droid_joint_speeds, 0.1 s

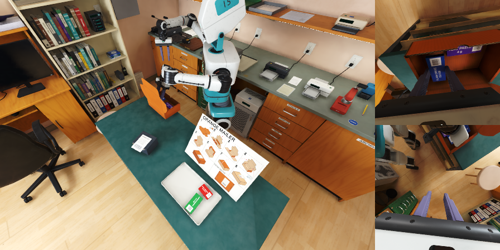R joints 127 52 -110 101 -66 96 -44, 439 -270 261, 0 0 -100, 100 0 0, 40. L joints 97 -4 -113 81 -101 85 -51, 506 8 55, 33 31 -89, -67 74 0, 49. Torso joints 399. Base. Camera 259 1022 920, 1 -64 -77, -100 1 -2

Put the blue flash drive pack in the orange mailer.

[0.00, 0.00, 0.00, 0.01, 0.00, 0.00, 0.00, 0.69, -0.13, -0.05, -0.10, -0.07, -0.09, -0.10, 0.05, 0.66, 0.000, 0.000, 0.000, 0.00]
